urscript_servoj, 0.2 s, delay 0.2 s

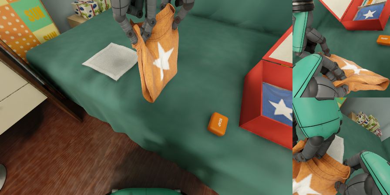R joints 119 42 -63 103 84 -81 19, 610 -70 299, 0 0 -100, 75 66 0, 0, tips 16 44 122, 25 58 125, 7 56 124, -10 43 56, -22 42 51. L joints 117 38 -60 107 94 -82 5, 544 21 300, 0 0 -100, -42 91 0, 0, tips 17 -42 122, 22 -59 125, 3 -55 124, -10 -43 56, -22 -42 51. Torso joints 21. Base. Head 0 27. Camera 295 0 435, 56 0 -83, 0 -100 0
servoj([2.0718, 0.7306, -1.0935, 1.7941, 1.4618, -1.4224, 0.3349]) # right
rq_move(255) # right
set_thumb([0.016, 0.044, 0.122]) # right
set_index([0.025, 0.058, 0.125]) # right
set_middle([0.007, 0.056, 0.124]) # right
set_ring([-0.010, 0.043, 0.056]) # right
set_little([-0.022, 0.042, 0.051]) # right
servoj([2.0387, 0.6682, -1.0410, 1.8749, 1.6448, -1.4237, 0.0877]) # left
rq_move(254) # left
set_thumb([0.017, -0.042, 0.122]) # left
set_index([0.022, -0.059, 0.125]) # left
set_middle([0.003, -0.055, 0.124]) # left
set_ring([-0.010, -0.043, 0.056]) # left
set_little([-0.022, -0.042, 0.051]) # left
set_torso([0.021])
set_base([0.000, 0.000, 0.0000])
set_head([-0.0009, 0.4788])

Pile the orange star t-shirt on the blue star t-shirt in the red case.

servoj([2.1093, 0.7307, -1.1040, 1.8727, 1.3965, -1.4830, 0.5560]) # right
set_thumb([0.019, 0.071, 0.108]) # right
set_index([0.020, 0.040, 0.118]) # right
set_middle([0.005, 0.042, 0.117]) # right
set_little([-0.021, 0.041, 0.052]) # right
servoj([2.0267, 0.6764, -1.0028, 1.8172, 1.7265, -1.4621, -0.0800]) # left
rq_move(255) # left
set_thumb([0.019, -0.068, 0.108]) # left
set_index([0.021, -0.043, 0.119]) # left
set_middle([0.005, -0.042, 0.117]) # left
set_ring([-0.011, -0.044, 0.056]) # left
set_little([-0.021, -0.041, 0.052]) # left
set_base([0.000, 0.000, 0.0002])
